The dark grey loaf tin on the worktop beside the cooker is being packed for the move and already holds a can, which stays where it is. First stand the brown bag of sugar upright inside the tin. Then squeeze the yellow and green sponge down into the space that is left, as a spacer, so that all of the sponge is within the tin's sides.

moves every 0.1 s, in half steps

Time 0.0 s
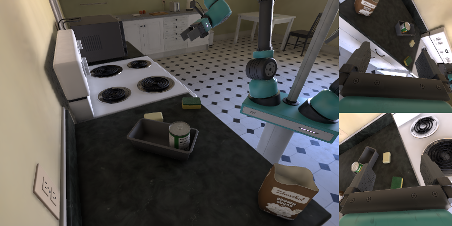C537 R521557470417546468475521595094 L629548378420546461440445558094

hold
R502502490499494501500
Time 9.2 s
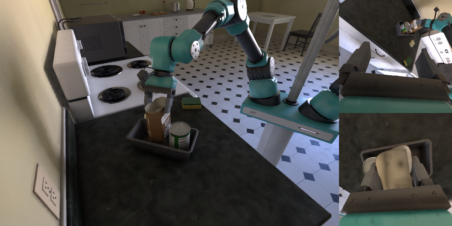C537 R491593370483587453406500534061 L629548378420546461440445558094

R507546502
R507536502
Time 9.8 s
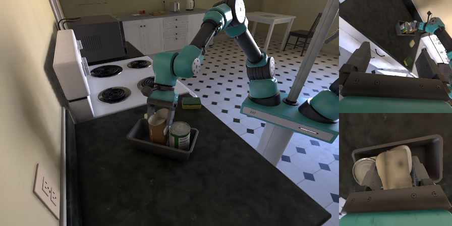C537 R492604370483587453406500533061 L629548378420546461440445558094

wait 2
R500502500500500500518
hold
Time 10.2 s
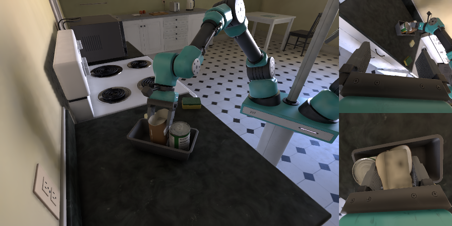C537 R492604370483587453406500533061 L629548378420546461440445558094

hold
hold
hold
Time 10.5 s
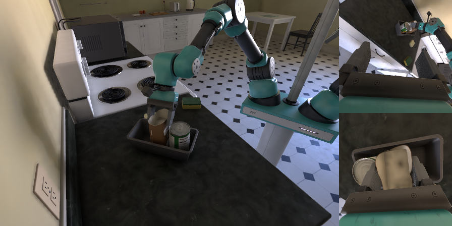C537 R492604370483587453406500533063 L629548378420546461440445558094

hold
hold
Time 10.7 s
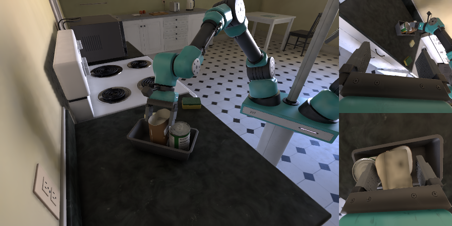C537 R492605370483587453406500533079 L629548378420546461440445558094

hold
R500500500
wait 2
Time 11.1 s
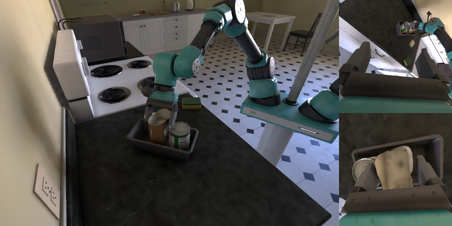C537 R492604370483587453406500533079 L629548378420546461440445558094

R503490506
R505480511
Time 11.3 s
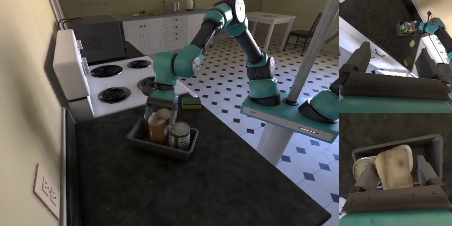C537 R492603370483587453406500534079 L629548378420546461440445558094

R511470523503496500500
R516468534507488502500
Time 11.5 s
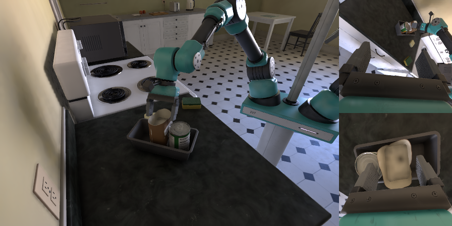C537 R494600373484587454405499531079 L629548378420546461440445558094

R524472552514476506500
R534486565520462509500
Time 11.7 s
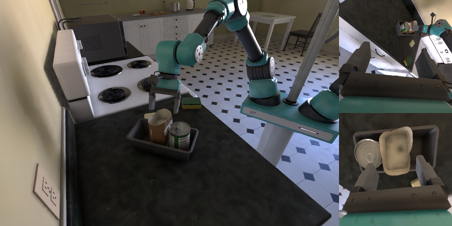C537 R496598378485589457403496524079 L629548378420546461440445558094

R542500576527448511500
R547512585531436509500
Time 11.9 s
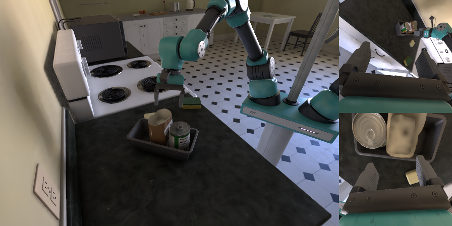C537 R501598388490593465401489499079 L629548378420546461440445558094

R550520588532430508500
R550520591532426505500
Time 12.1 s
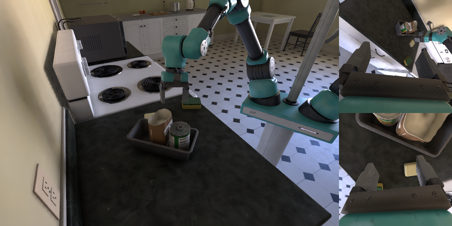C537 R507600398496597474405488471079 L629548378420546461440445558094

R550522591530426499500
R548524589527426497500
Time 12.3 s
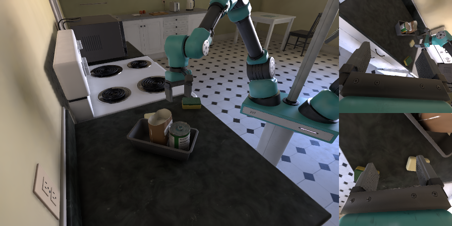C537 R512602408502599484417493445079 L629548378420546461440445558094

R548528589526424492500
R549536583526426487500
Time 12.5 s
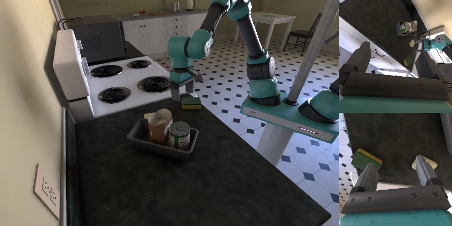C537 R517605418508600495436501423079 L629548378420546461440445558094

R546546581525428482500
R543554575523430478500
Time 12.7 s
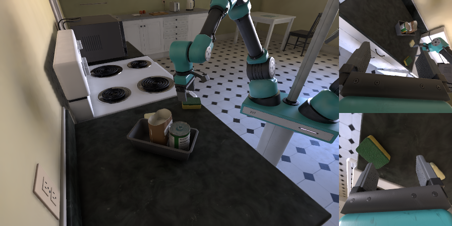C537 R522610426514599507459512410079 L629548378420546461440445558094

R539554565521436475500
R532550552516448474500
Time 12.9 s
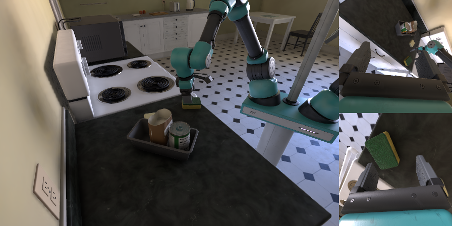C537 R526616433521596518482522404079 L629548378420546461440445558094

R523540539513464479500
R513528523509476486500
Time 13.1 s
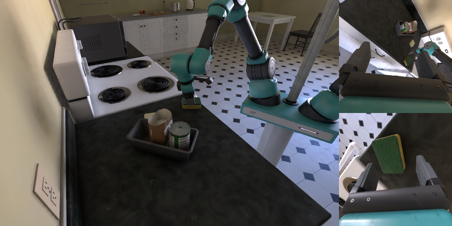C537 R528620437525594525495527404079 L629548378420546461440445558094

R507514510504488493500
hold
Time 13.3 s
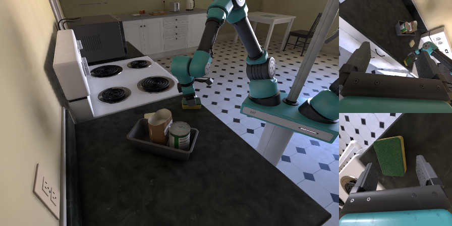C537 R528621437526593527499528404079 L629548378420546461440445558094

hold
hold
R500502500500500500461
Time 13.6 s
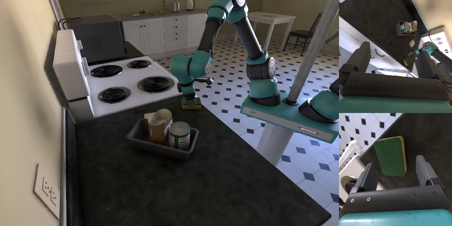C537 R528621437526593527499528404079 L629548378420546461440445558094

hold
R501506501
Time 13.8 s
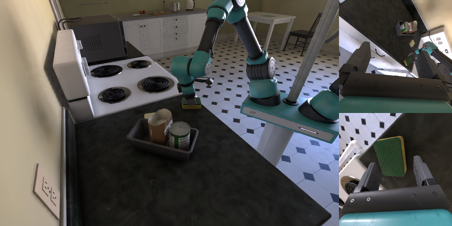C537 R528621437526593527499528404065 L629548378420546461440445558094

R501508501
R500510503
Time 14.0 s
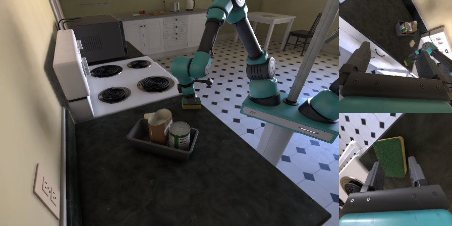C537 R528622438526593527499528404047 L629548378420546461440445558094

R500514503
R501522504
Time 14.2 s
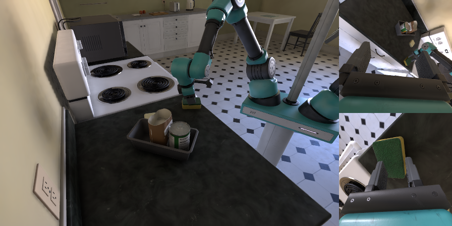C537 R528624438526593527499528404040 L629548378420546461440445558094

R504526504
R504528504501500499500
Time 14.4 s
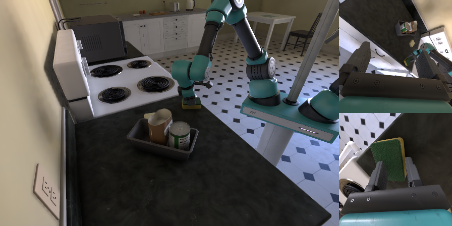C537 R529626439526593527499528404040 L629548378420546461440445558094

R503526503
R503520503
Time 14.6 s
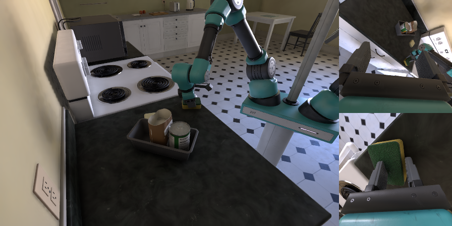C537 R529629439527592527499529404040 L629548378420546461440445558094

R503512503
R501508501
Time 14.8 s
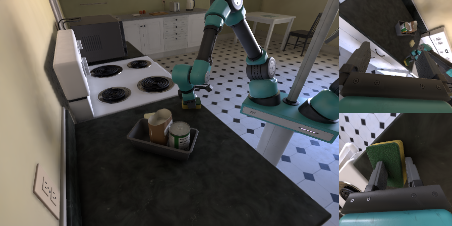C537 R529630439526592528499529404040 L629548378420546461440445558094

hold
hold
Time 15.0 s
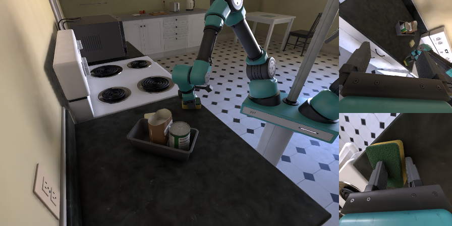C537 R529631439526592528499529404040 L629548378420546461440445558094

R501504499497500500467
hold
